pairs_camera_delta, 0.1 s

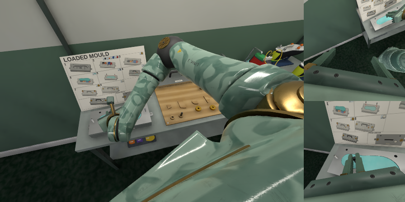R -197 54 572, -46 -17 87, 82 -46 34, 9. L -449 130 141, -15 8 98, 88 45 10, 110. Base. Head -37 52. Camera 590, 0 -62 -79

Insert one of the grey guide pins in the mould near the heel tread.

R: position x=-51 y=+5 z=-5 rotation rx=+0.0 ry=-4.0 rz=-5.1 grip=-9 | L: position x=+0 y=+0 z=+0 rotation rx=+0.0 ry=+0.1 rz=+0.0 | base forward=+0 left=+0 turn_left=+0.0
